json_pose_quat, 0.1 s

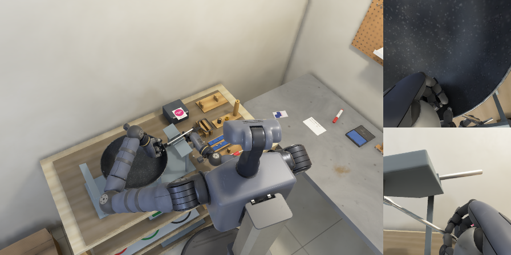R 535 88 107, 56 67 -49, 73 -11 68, 0, tips 18 40 105, 19 55 107, 7 45 63, -11 43 56, -22 42 51. L 482 205 179, 27 -83 -49, 38 -38 85, 4, tips 17 -33 106, 18 -60 108, 7 -43 74, -10 -41 65, -22 -39 59. Base. Camera -417 386 1478, 58 -22 -78, -33 -94 2
{"right": {"position": [0.535, 0.088, 0.107], "rotation": [0.005, 0.549, 0.666, 0.505], "gripper": 0.000, "thumb": [0.018, 0.040, 0.105], "index": [0.019, 0.055, 0.107], "middle": [0.007, 0.045, 0.063], "ring": [-0.011, 0.043, 0.056], "little": [-0.022, 0.042, 0.051]}, "left": {"position": [0.482, 0.205, 0.179], "rotation": [0.505, 0.829, 0.239, 0.018], "gripper": 0.004, "thumb": [0.017, -0.033, 0.106], "index": [0.018, -0.060, 0.108], "middle": [0.007, -0.043, 0.074], "ring": [-0.010, -0.041, 0.065], "little": [-0.022, -0.039, 0.059]}, "base": [0.000, 0.000, 0.000]}

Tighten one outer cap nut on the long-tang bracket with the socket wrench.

{"right": {"position": [0.538, 0.089, 0.108], "rotation": [0.064, 0.537, 0.626, 0.561], "thumb": [0.022, 0.065, 0.087], "index": [0.027, 0.025, 0.075], "ring": [-0.010, 0.043, 0.056]}, "left": {"position": [0.482, 0.204, 0.180], "rotation": [0.506, 0.806, 0.306, -0.024], "thumb": [0.017, -0.034, 0.106], "index": [0.018, -0.060, 0.107], "middle": [0.007, -0.044, 0.074], "ring": [-0.010, -0.041, 0.066], "little": [-0.021, -0.039, 0.060]}}
